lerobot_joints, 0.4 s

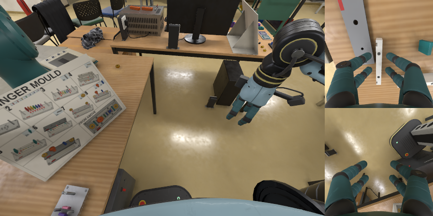R joints 81 83 -60 134 -76 105 97, 328 -287 205, 0 0 -100, -72 69 0, 48, tips 19 -32 131, 19 32 131, -19 32 131, -19 -32 131. L joints 72 92 -86 38 -79 82 -162, 242 773 71, 0 0 -100, -30 -95 0, 30, tips 19 23 131, 19 -23 131, -19 -23 131, -19 23 131. Torso joints 595. Base. Camera 126 -9 537, 60 -8 -79, -13 -99 0
{"right_j1.pos": 81.1, "right_j2.pos": 82.9, "right_j3.pos": -60.5, "right_j4.pos": 134.3, "right_j5.pos": -75.8, "right_j6.pos": 105.4, "right_j7.pos": 96.9, "right_grip.pos": 43, "right_thumb_x.pos": 18.6, "right_thumb_y.pos": -32.2, "right_thumb_z.pos": 131.3, "right_index_x.pos": 18.6, "right_index_y.pos": 31.9, "right_index_z.pos": 130.9, "right_middle_x.pos": -18.6, "right_middle_y.pos": 31.9, "right_middle_z.pos": 130.9, "right_ring_x.pos": -18.6, "right_ring_y.pos": -31.9, "right_ring_z.pos": 130.9, "left_j1.pos": 72.2, "left_j2.pos": 91.9, "left_j3.pos": -85.9, "left_j4.pos": 38.0, "left_j5.pos": -78.7, "left_j6.pos": 82.1, "left_j7.pos": -162.3, "left_grip.pos": 27, "left_thumb_x.pos": 18.6, "left_thumb_y.pos": 23.0, "left_thumb_z.pos": 131.2, "left_index_x.pos": 18.6, "left_index_y.pos": -23.0, "left_index_z.pos": 131.1, "left_middle_x.pos": -18.6, "left_middle_y.pos": -23.3, "left_middle_z.pos": 131.2, "left_ring_x.pos": -18.6, "left_ring_y.pos": 22.9, "left_ring_z.pos": 131.2, "t1.pos": 594.9, "forward.pos": 0.0, "left.pos": 0.0, "turn_left.pos": 0.0}

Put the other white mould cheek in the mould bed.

{"right_j1.pos": 81.1, "right_j2.pos": 82.9, "right_j3.pos": -60.5, "right_j4.pos": 134.3, "right_j5.pos": -75.8, "right_j6.pos": 105.4, "right_j7.pos": 96.9, "right_grip.pos": 43, "right_thumb_x.pos": 18.6, "right_thumb_y.pos": -31.7, "right_thumb_z.pos": 130.8, "right_index_x.pos": 18.6, "right_index_y.pos": 32.2, "right_index_z.pos": 131.0, "right_middle_x.pos": -18.6, "right_middle_y.pos": 32.2, "right_middle_z.pos": 131.0, "right_ring_x.pos": -18.6, "right_ring_y.pos": -32.2, "right_ring_z.pos": 131.0, "left_j1.pos": 69.0, "left_j2.pos": 90.1, "left_j3.pos": -89.0, "left_j4.pos": 36.0, "left_j5.pos": -73.5, "left_j6.pos": 78.5, "left_j7.pos": -163.9, "left_grip.pos": 21, "left_thumb_x.pos": 18.6, "left_thumb_y.pos": 18.0, "left_thumb_z.pos": 131.2, "left_index_x.pos": 18.6, "left_index_y.pos": -18.0, "left_index_z.pos": 131.1, "left_middle_x.pos": -18.6, "left_middle_y.pos": -18.3, "left_middle_z.pos": 131.2, "left_ring_x.pos": -18.6, "left_ring_y.pos": 17.9, "left_ring_z.pos": 131.2, "t1.pos": 594.9, "forward.pos": 0.0, "left.pos": 0.0, "turn_left.pos": 0.0}
